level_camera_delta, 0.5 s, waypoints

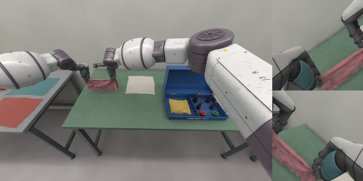R -182 488 647, 0 100 0, -21 0 98, 0, tips 21 47 154, 33 62 155, 6 60 154. L -376 487 634, 0 100 1, -4 1 -100, 0, tips 20 -47 154, 25 -65 155, 6 -61 154. Base. Head 0 44. Camera 646, 0 69 72, 100 0 0

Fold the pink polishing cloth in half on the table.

R500500500t503527490i496484493m501492496 L500500500t504474490i503520492m501507497 B500500500
